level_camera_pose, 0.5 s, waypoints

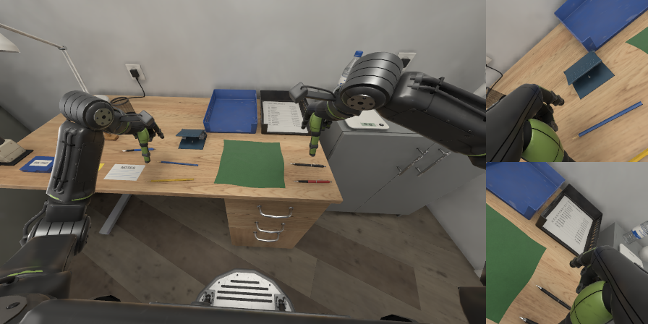R 189 302 365, 0 100 -1, 5 1 100, 72, tips 15 -12 123, 16 105 124, 6 44 74, -10 40 66, -21 39 59. L -298 376 406, 0 100 -1, -5 -1 -100, 72, tips 15 12 123, 16 -106 124, 6 -44 74, -10 -40 66, -21 -39 59. Base. Camera 1230, 0 75 67, 100 0 0
R547575341500600499505501600072t500500500i500500500m500500500r500500500l500500500 L426594351500600499495499400072t500500500i500500500m500500500r500500500l500500500 B500500500

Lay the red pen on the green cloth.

R548575341500600500505500600071m500500501r500500499l500500501 L426594351500600500495500400072m500500501l499500501 B497498501
